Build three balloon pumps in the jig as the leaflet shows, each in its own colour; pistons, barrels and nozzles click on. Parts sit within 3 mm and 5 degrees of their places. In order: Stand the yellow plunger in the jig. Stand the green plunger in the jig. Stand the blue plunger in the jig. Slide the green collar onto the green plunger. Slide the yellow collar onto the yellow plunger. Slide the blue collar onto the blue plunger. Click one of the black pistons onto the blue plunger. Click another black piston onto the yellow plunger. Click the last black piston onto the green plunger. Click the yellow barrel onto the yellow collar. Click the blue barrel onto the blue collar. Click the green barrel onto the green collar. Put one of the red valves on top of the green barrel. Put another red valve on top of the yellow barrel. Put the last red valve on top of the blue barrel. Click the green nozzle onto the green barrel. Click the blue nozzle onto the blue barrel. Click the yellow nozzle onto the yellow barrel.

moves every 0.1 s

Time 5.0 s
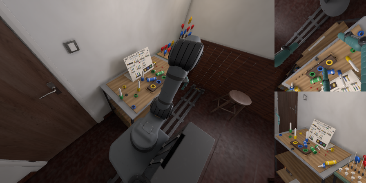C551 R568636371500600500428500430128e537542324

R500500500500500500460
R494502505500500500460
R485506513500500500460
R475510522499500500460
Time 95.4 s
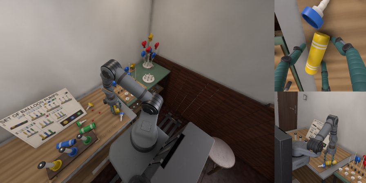C551 R443707363500600500484500401088e463578351

R500500500500499500460
R500500500500500500460
R500500500500500500460
R500500500500500500460
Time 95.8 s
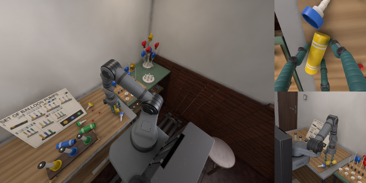C551 R443707363500600500484500401064e463578351

R500500500500500500460
R500500500500500500460
R500500500500500500490
R500500500500500500490
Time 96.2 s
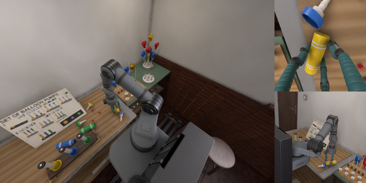C551 R443707363500600500484500401059e463578351

R500500500500500500490
hold
hold
R500488500
R498475499501499499500
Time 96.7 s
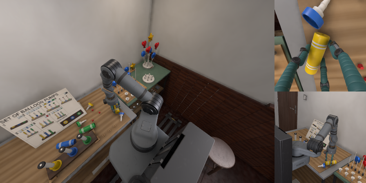C551 R443705363500600500484500401059e464576350

R493466492503493496500
R487463484506487491500
R480467477509481487500
R475474473512476485500
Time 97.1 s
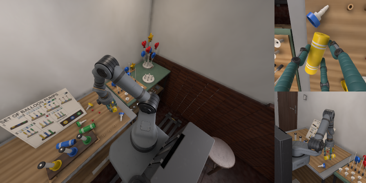C551 R437690357510599509503508400059e460566339

R472479473514475484500
R472481473514475485500
R472482472515475485500
R473482472516474486500
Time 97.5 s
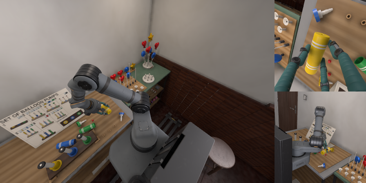C551 R426681345524591534542522412059e444566320

R473481472516474486500
R473481471516475486500
R474481470516476486500e476516448
R474481470517476486500
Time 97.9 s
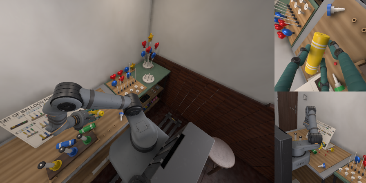C551 R414672333523575563576527441059e433571298

R474481470517475486500
R472481470517475486500
R472482469517475486500
R472482469517476486500
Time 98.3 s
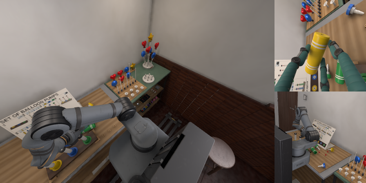C551 R402664320509553584596518479059e426577276

R473483468517476486500
R474484467518476486500
R475485467518476486500
R476486466518477486500
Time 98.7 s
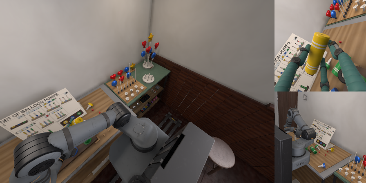C551 R391657306485530594599497517059e424583257

R477488466518477486500
R477488466518477487500
R477488466518477487500
R478489465518477486500e511510477
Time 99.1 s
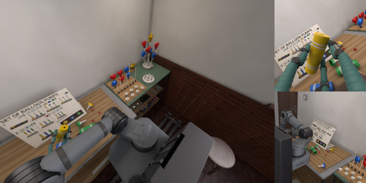C551 R380651291457511590584469544059e426588242

R478489464519478487500e512506482
R477489463519478487500
R477489462519478487500
R477491462519478487500
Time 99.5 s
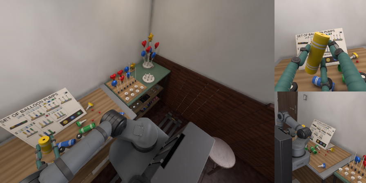C551 R370646275430500572557439555059e431589235

R477496462519477488500
R477500463518478488500
R480504467516481489500
R485506474513485491500
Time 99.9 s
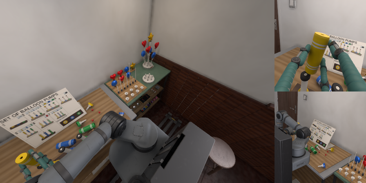C551 R360646259411499546526417549059e432588233

R492505485507491495500
R497502496502497499500
hold
hold
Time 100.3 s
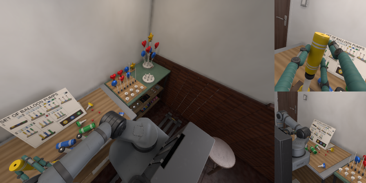C551 R358647255408500539519413545059e431588233

R501506501500501500500
R502511501
R502514500
R501515500
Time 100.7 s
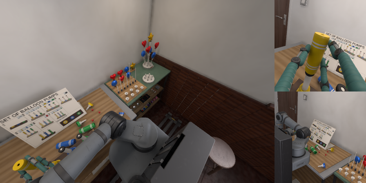C551 R359651255408500539519413545059e431592232

R500521501
R500528500
R500534500
R500536499
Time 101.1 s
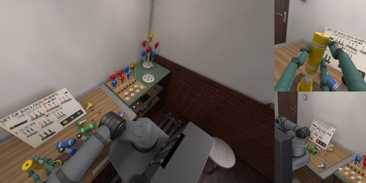C551 R359663255408499540520413545059e429604229

R500532500
R500526500
R500520500
R500516499
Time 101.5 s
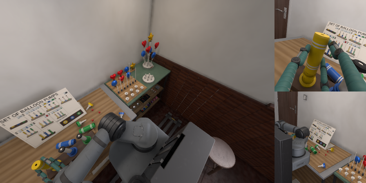C551 R359675255408499540520413545059e428616227

R499514499
R498516500
R497515500
hold
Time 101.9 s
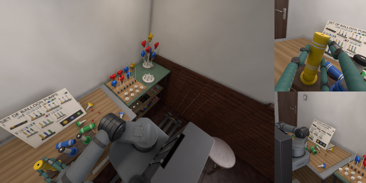C551 R358677255408498540522414546059e427619227

R498502500500500499500
hold
R498502500
hold
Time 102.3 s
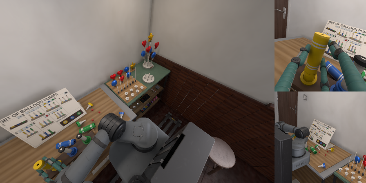C551 R359676255409499540521414546059e428618227

hold
R499501500
R499500500
hold
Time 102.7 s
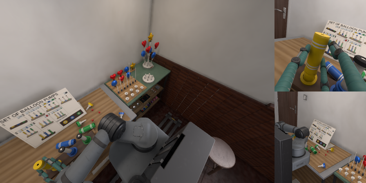C551 R359676255408499540521414546059e428618227

R499498500
R499496499501499499500
R499496499
R500497500
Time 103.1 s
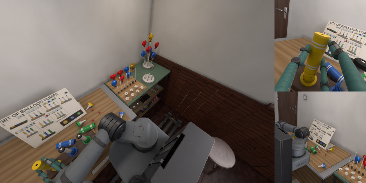C551 R359675255408500539520413545059e428616227

hold
R500500500
hold
R500502500
R500505500500500500523
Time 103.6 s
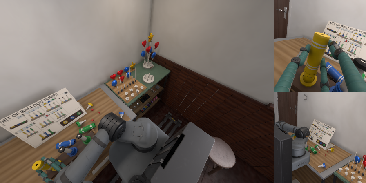C551 R359676255408499540520413545059e428616227

R500505500
hold
hold
hold
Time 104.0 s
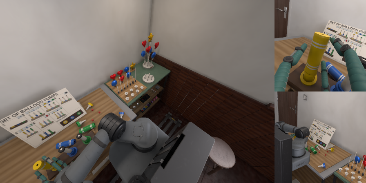C551 R359677255408499539520413545082e428618227

hold
hold
R507495497
R517487493500500500494
R526482492499502497500
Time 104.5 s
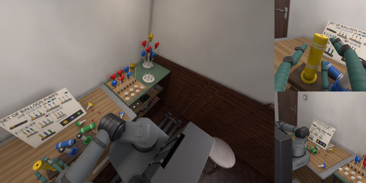C551 R362674254408500539520413545080e431615225

R532482497496506493500
R532486507492511487500
R529493518489516482500
R522499527487519480500
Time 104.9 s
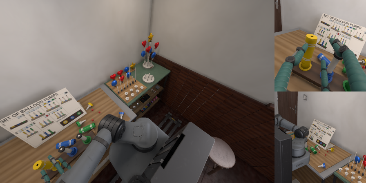C551 R375668256416520551511415552076e439594223

R514501531485520479500
R505501537484519479500
R497500543483519481500
R491502548482519483500
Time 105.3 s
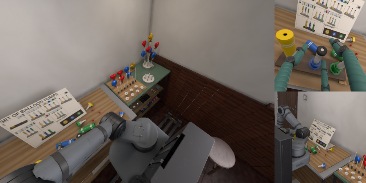C551 R379668271443555562505427569076e432572242

R488506551480518485500
R487510550478518488500
R486512546478519491500
R484515535478520494500
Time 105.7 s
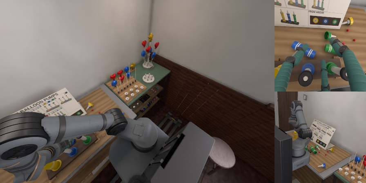C551 R373672292473581552515451586076e423563270

R481518523479521496500
R480520510479522497500
R479520498479522498500
R480520488479522498500
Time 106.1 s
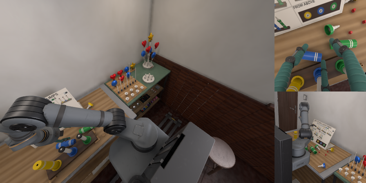C551 R365680298491595529543477587076e413568284

R482520479480523498500
R485518476482521498500
R488515477484517498500
R494510485490511499500
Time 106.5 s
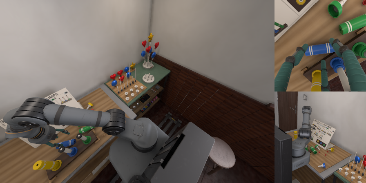C551 R357688290499600505568497573076e405578290

R499504493
R501501497499501500500
hold
hold
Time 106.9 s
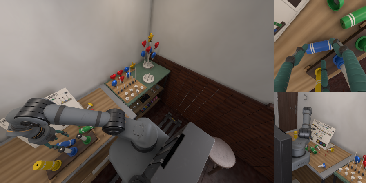C551 R356689288500600501571499570076e404579290

R500509499
R497521497
R496530497
R498533498
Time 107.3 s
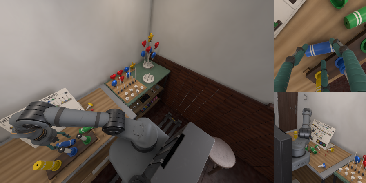C551 R356697288500600501571499570076e402585289

R500528500
R500520500
R500511500
R500504500
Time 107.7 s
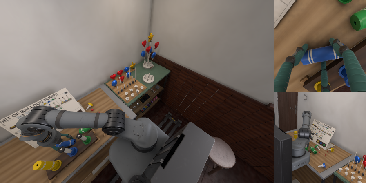C551 R355706287500600501571499570076e399592289

hold
hold
R500500500499500500460
R500500500499500500460
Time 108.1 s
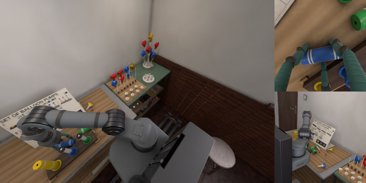C551 R356706287500600500571500570074e399592289

R500500500500500500460
R500500500500500500460
R500500500500500500460
R500500500500500500490
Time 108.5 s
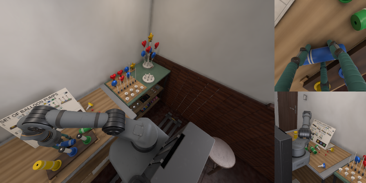C551 R356706288500600500571500570060e399592290

R500500500500500500490
R500500500500500500490
hold
hold
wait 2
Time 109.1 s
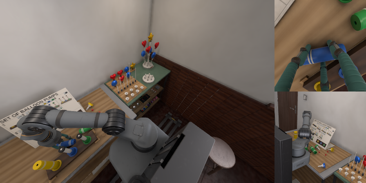C551 R356706287500600500571500570059e399592290

R500485500501499500500
R500470500502498499500
R503459501508493497500
R505455501515487496500
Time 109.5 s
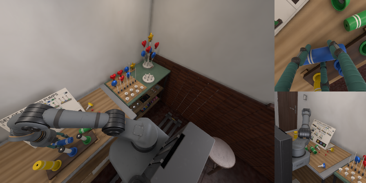C551 R356692288501600508565493576059e402585287

R505459501521483495500
R505464503525482494500
R504467503526481493500
R503467502526480493500
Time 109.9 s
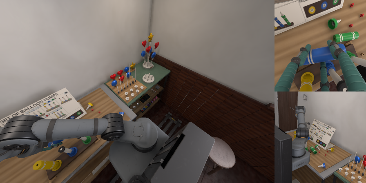C551 R358677289503591542541461583059e405579273

R505469501525480492500
R507470499525481492500
R508472497526481491500
R508473495526481491500
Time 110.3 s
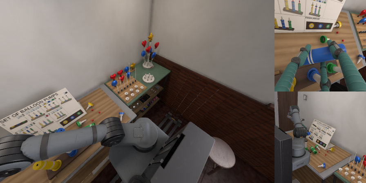C551 R361664288496570571511429570059e408579258

R510474493526482491500
R512476491525482490500
R513478489525482490500
R513479488525482490500
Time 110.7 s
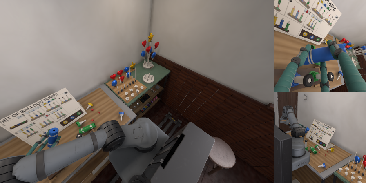C551 R366654284481542589484409539059e413580243

R514481486525483490500
R516485484525483489500
R517491481525483489500
R516498480524483489500
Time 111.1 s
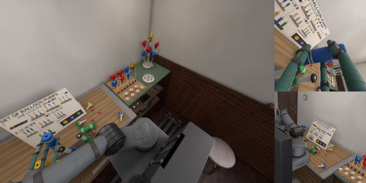C551 R372648277461513591463407497059e419584229

R513505480520487489500
R509510483516491490500
R505508490509495494500
hold
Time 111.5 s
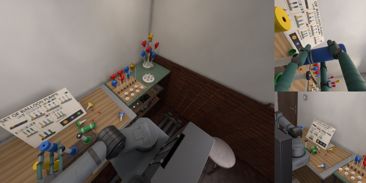C551 R376651271450500587455415474059e423594219

hold
hold
R499507500
R499514500500500501500
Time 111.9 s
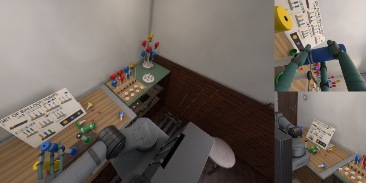C551 R376653271451500587455415474059e423595219

R500518501
R500521501
R500530500
R500538499
